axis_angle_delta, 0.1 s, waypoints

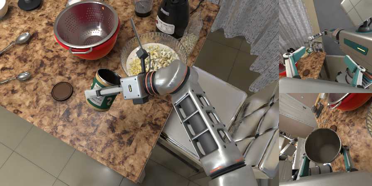R 508 -411 178, 28 83 -49, 47 -56 -68, 82. L 382 108 472, -31 -92 -24, -85 38 -37, 144. Camera 196 -508 738, 45 -4 -89, -16 -99 -4

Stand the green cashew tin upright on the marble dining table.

right position: -1.6 1.5 -2.9; rotation: -0.68 -0.63 0.36 16.4; gripper: 7.2
left position: 0.0 0.0 0.0
